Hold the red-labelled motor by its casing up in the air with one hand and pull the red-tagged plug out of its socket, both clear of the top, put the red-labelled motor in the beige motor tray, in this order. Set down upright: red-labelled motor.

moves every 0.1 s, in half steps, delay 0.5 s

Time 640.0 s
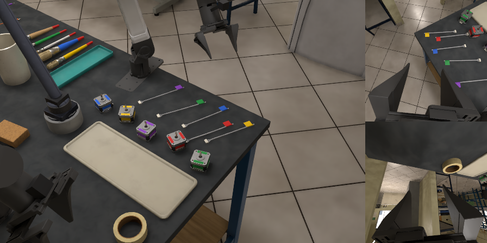C544 R445650332559578481515512598075 L528650474522579443403512479075

hold
R509498516500496500500
R521494543503490501500
R539490579504484500500
R554486614507480501500
R561488640508478502500
R564494650509478504500
R564502650509480504500
R569506647508480502500
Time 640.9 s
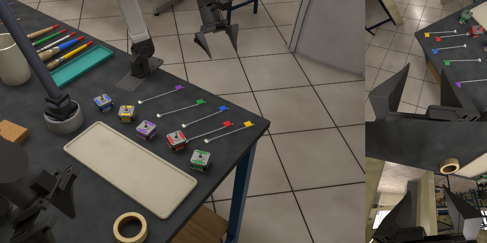C544 R448649337561578486508512599075 L528650474522579443403512479075

R577510645509480500500
R588512643510480497500
R594518642511478494500
R598524645511476494500
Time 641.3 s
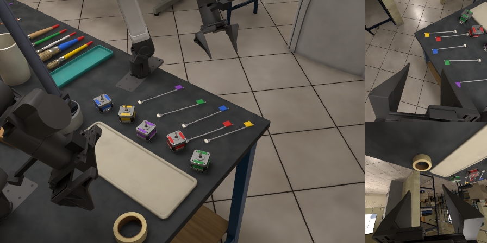C544 R457648360560580501488508599075 L528650474522579443403512479075

R599534639512476493500
R600542628511476491500
R590546606511478491500
R578544583511480491500
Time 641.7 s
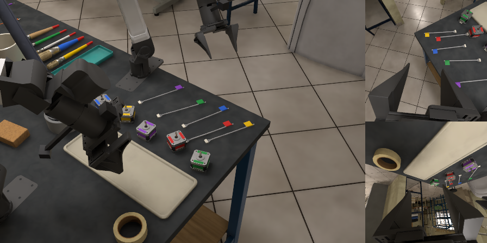C544 R467651382556582513473503596075 L528650474522579443403512479075

R557530558510484492500
R538516536
R525502520
hold
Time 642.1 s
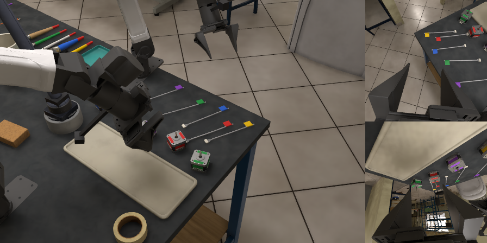C544 R479659401553582522461500592075 L528650474522579443403512479075

hold
R512504509
R518518515
R530536522500498496500
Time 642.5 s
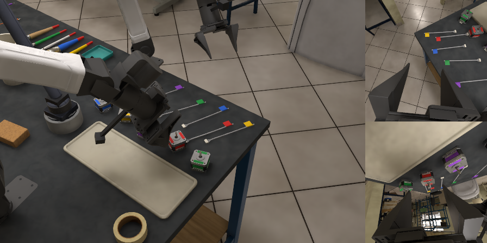C544 R485663407553580528456498590075 L528650474522579443403512479075

R545554528499498494500
R555562529
R561562528
R556548524
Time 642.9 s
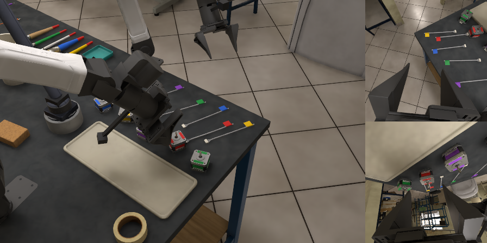C544 R486663408553580528455498589075 L528650474522579443403512479075

R547530520
R535514513501502490500
R525504509
hold
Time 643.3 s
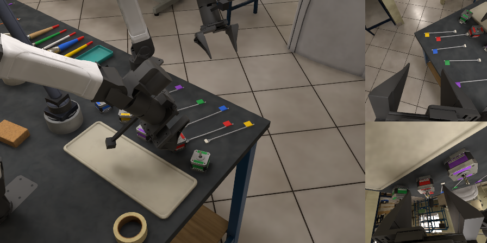C544 R490674411551581528454498589075 L528650474522579443403512479075

hold
R510498501500500496460
R508498502501500497460
R507498501501500497460
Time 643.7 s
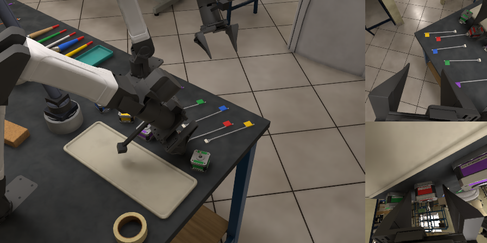C544 R495679413553580528454499589075 L528650474522579443403512479075

R505498502501500497460
R505498502501500497490
R505486502501500497490 L496486493500506500500
R504464500501500497490 L491466480499514503500
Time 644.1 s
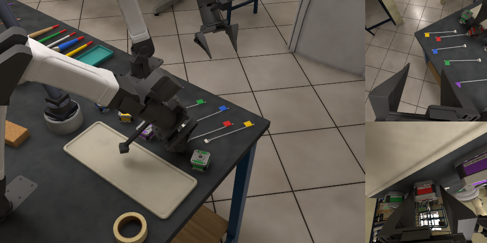C544 R496678414554579528455499589042 L528650474522579443403512479075

R502432495502498495500 L481446453498526505500
R497398490505492488500 L464438422497536511500
R488380479511484483500 L447436395496546514500
R479378466513476479500 L434440381496548518500
R467386452516470475500 L430444372496550518500
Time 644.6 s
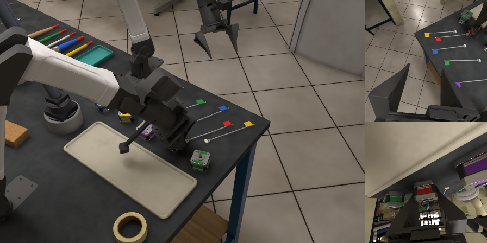C544 R496678413554579528455499589042 L528649474522579443403512479075

R455396443518464474500 L430452369497548520500
R448408439519462472500 L429458368497546520500
R448420442519460472500 L428464369497546520500
R452436451518462474500 L427470367497544520500
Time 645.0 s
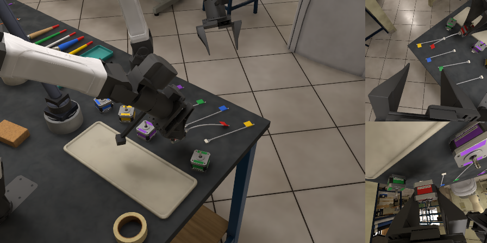C544 R496662410559574533453499588042 L524639460508579439401512502075

R459450463515464478500 L424478366496544518500
R469464481513470482500 L424488366496544518500
R480476497508476486500 L425494368496546518500
L427504376497544515500
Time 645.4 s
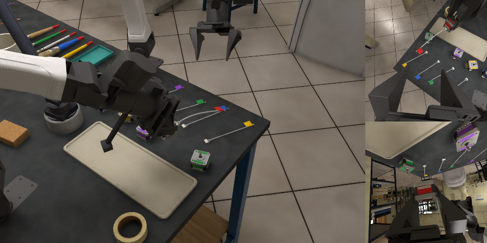C544 R490650400563565543445499583042 L516633442489578439404507526075

L427514387497542515500
L432522410498536513500
L444528431498530513500
R501490506 L462524455498520508500
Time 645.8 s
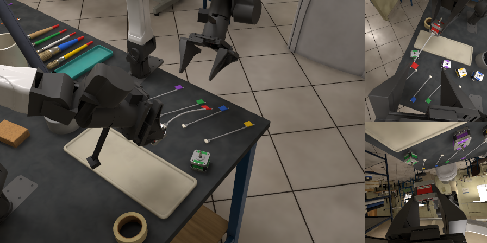C544 R484643392562556554435499576042 L503630419466576444415501553075

L479514475
hold
hold
hold
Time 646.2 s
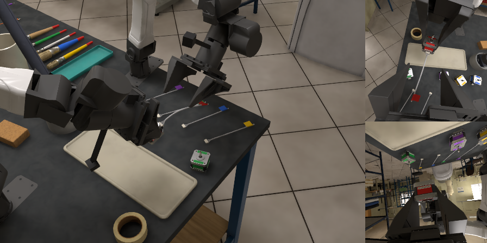C544 R483643392561555557432499574042 L493633403451573453428497569075

L500498496496502500460
L497504495495504498460
L494512494496504497467
L489522492495504496500
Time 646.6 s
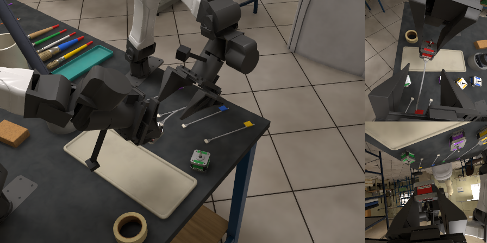C544 R483643392561555557432499574042 L491636401448572455431495572075

L485530490494504494500
L486530487494504494500
L492522486
L497516486
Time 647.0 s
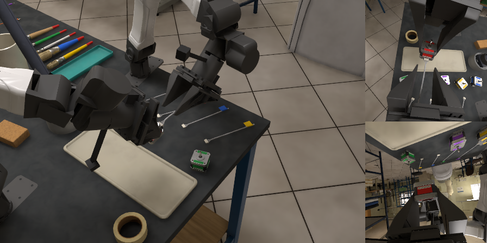C544 R483643392561555557432499574042 L491636401448572455432496573028

L499510487
hold
hold
L503502496
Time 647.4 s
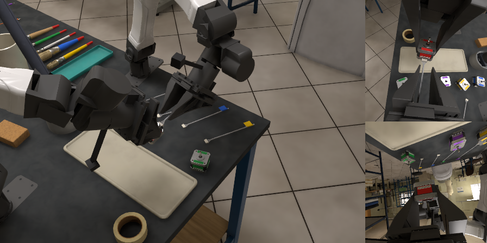C544 R483643392561555557432499574042 L488640400447572456434496575027

hold
L501502497
L498504492501500497500
L496506489502502499500
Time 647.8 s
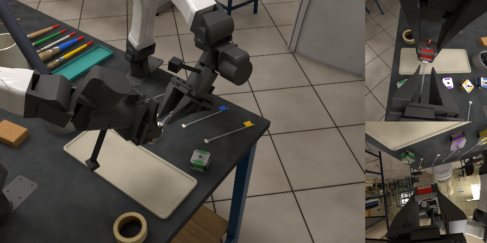C544 R483643392561555557432499574042 L487642399448572455434499575027

L496506489
hold
hold
hold
L501504497501500497487
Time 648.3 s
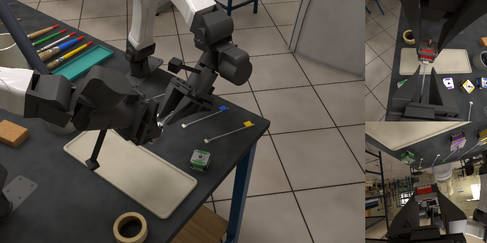C544 R483643392561555557432499574042 L487642398448572455434499575027

hold
hold
L502504499
hold
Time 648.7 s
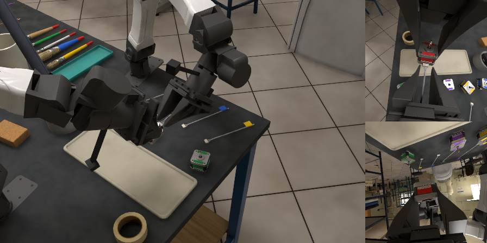C544 R483643392561555557432499574042 L486642397447572456435499576027

hold
hold
hold
hold
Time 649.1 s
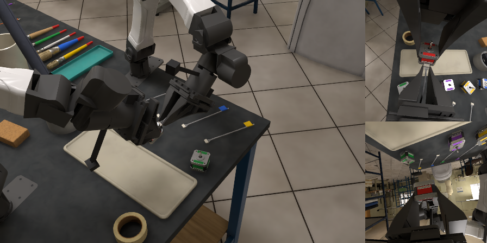C544 R483643392561555557432499573042 L486642397447572456435499576014

hold
hold
hold
hold
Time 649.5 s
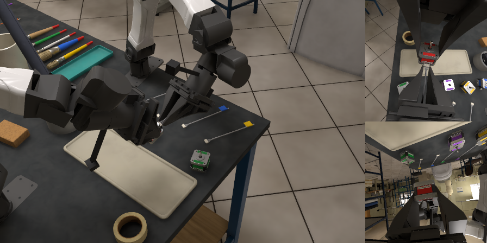C544 R483643392561555557432499573042 L486642397447572456435499576014

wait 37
R507486505
R516474509503494485500 L499502498500500500500
R527458515505492477500 L495500496499500503500
R536442519508488468500 L492500493
R544430522508488461500 L491500491497502504493
R544428522
R545428523508488461500
R544430522 L493502495499502503500
hold
hold
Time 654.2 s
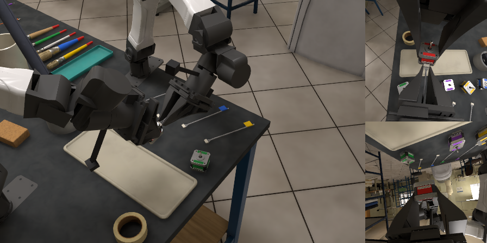C544 R483643393561555558432499573042 L486642397447572455435499576014

R528456514506492474500 L499502498500500500500
R515480506502494487500 L505504502502500499500
R498502501498498501500 L514504508503498496500
R484520495496502514500 L523504517504498495500
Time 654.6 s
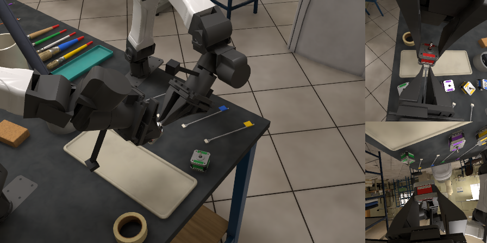C544 R483643393561554558432499573042 L486642396447572455435499576012

R472534495493504524500 L530504522505498493500
R461546492490506535500 L534502525507498492500
R446560489487508543500 L538502527508498489500
R429572482484510554500 L540504528509496488500
R410584477483512564500 L541506530508496486500
R400588475481514570500 L542504527507496487500
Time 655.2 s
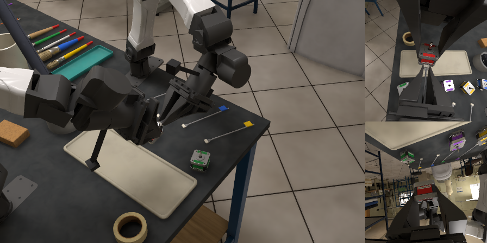C544 R484643393561555557432499573042 L487641397447572455434499575012

R429554482488510548500 L523502521
hold
L503502510
R495500498498504505500
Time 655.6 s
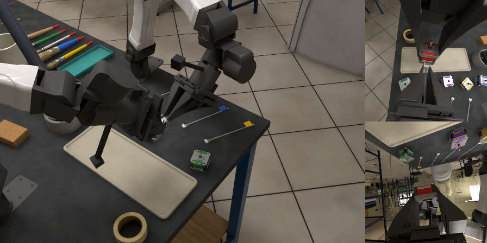C544 R481648393555564554433495574042 L492641401450574456433499574012

hold
R503496501
R504500500 L504502507503502496500
R511512499496502497500 L511508524502506495500
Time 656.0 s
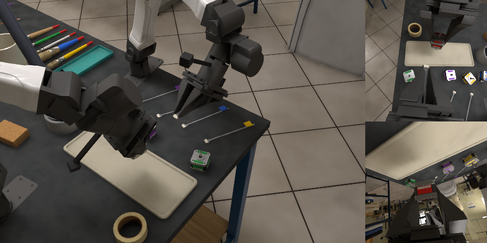C544 R472655390542577548437486577042 L495641403453576456432500573012

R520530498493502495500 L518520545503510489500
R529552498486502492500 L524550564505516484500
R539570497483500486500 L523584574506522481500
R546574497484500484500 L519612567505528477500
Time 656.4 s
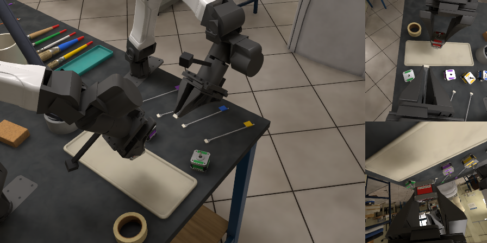C544 R471655390541578547438486577042 L495641403452576456432500573012

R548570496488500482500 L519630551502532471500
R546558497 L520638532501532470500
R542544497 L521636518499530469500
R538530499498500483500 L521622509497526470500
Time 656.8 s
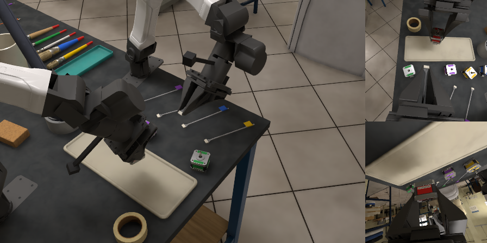C544 R471660390539580545438487578042 L498644408454578458434500575012

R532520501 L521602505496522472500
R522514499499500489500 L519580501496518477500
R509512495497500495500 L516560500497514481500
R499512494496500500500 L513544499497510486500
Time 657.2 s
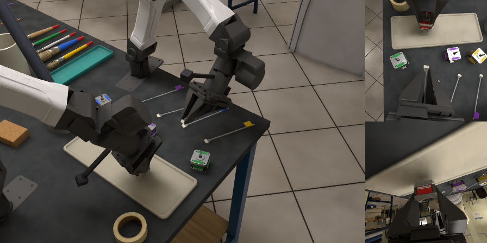C544 R474674390540583539438493578042 L498664417455584469445501583012

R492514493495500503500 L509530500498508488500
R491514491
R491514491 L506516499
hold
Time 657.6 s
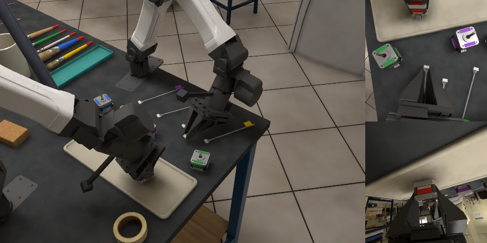C544 R475677389542582539438495579042 L500676418459587472452506587012

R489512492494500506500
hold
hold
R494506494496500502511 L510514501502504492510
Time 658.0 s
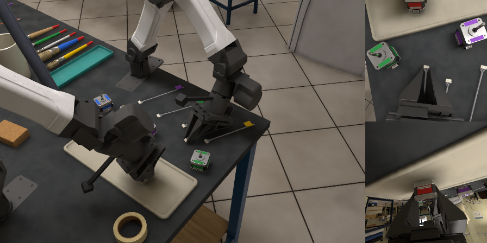C544 R475678389543582539439495579042 L500679418461588472454508588012

R500502496498500501526 L510514501502504492517
R501500497
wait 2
R500496496 L502514512506504494500
R492480490 L504496511502504492500
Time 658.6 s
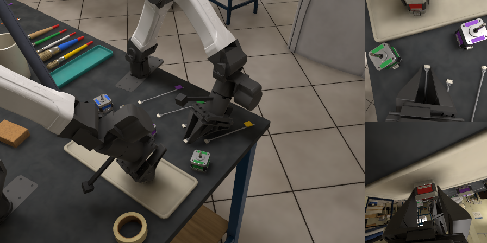C544 R475678389543582538439496579068 L501679416462587470454511588029

R481458483 L507474512496502489500
R467430473497498499500 L513442516489502483500
R452410463 L520414516479502482500
R434402454 L527398520472502483500
R422404449 L529396523471504484500
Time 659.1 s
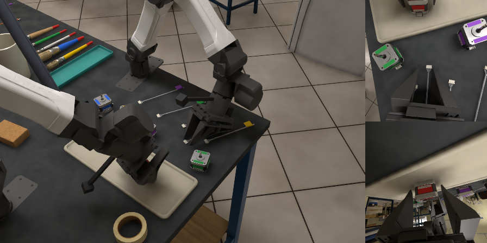C544 R476677389543582538439496579068 L501679416462587470454511588029

R419422453 L523408521474504489500
R425446464 L516426516477506492500
R438474479 L507452512
hold
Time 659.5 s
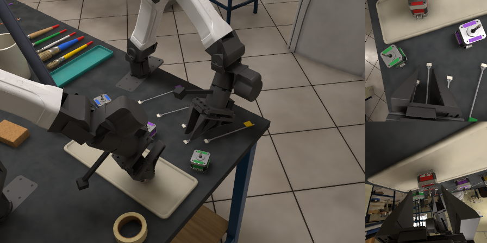C544 R475668386547580537440499580068 L503673417468588465455518587029

hold
hold
hold
hold
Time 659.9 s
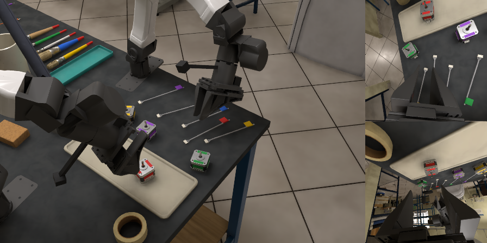C544 R468654378549579536441501580068 L508659420476585454457533584029

hold
hold
hold
hold
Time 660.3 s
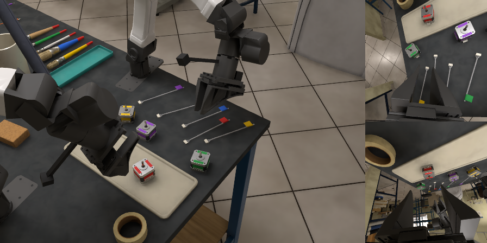C544 R463653377544582537439497579068 L509657421476584452458535584029

hold
hold
hold
hold
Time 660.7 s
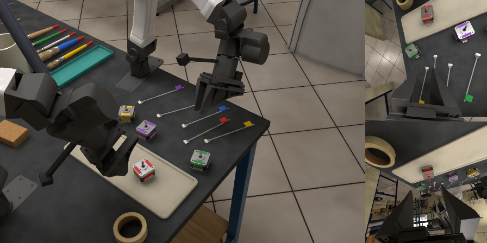C544 R463653377544582537439497579068 L508657421475584452458535584029

hold
hold
hold
hold
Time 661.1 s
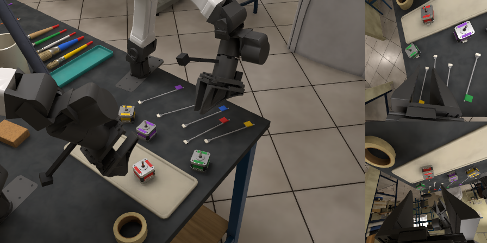C544 R463653377544582537439497579068 L508657421475584452458535584029

done
